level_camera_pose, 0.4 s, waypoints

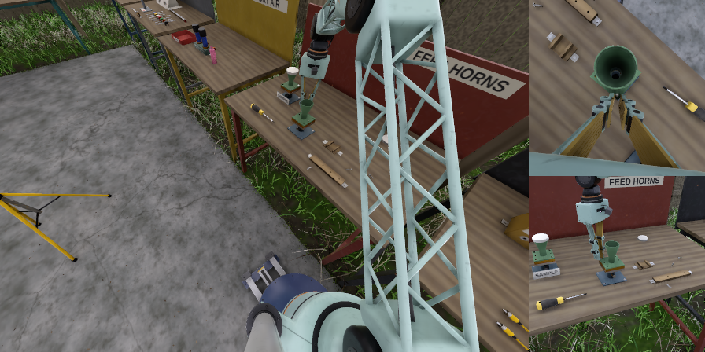R 223 600 848, -4 99 -13, -94 0 33, 13. Camera 710, 0 84 55, 100 0 0
R556650462496599487406500533013

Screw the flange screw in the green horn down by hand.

R554650462496599487406500533013
